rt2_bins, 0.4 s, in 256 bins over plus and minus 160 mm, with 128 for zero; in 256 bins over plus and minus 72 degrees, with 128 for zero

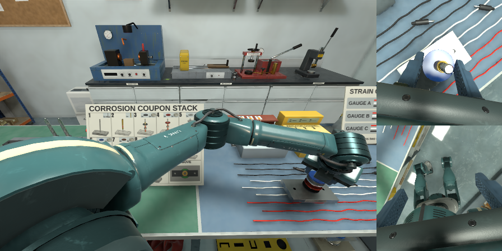R 335 -110 450, 0 0 -100, 0 -100 0, 110. L 617 -23 94, 50 -3 -87, -7 -100 -1, 49. Base. Head 44 34. Camera 93 62 505, 60 57 -56, 69 -72 0

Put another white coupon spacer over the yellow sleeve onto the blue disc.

0 128 128 128 128 128 128 0 129 128 128 128 128 128 110 128 128 128 128 128
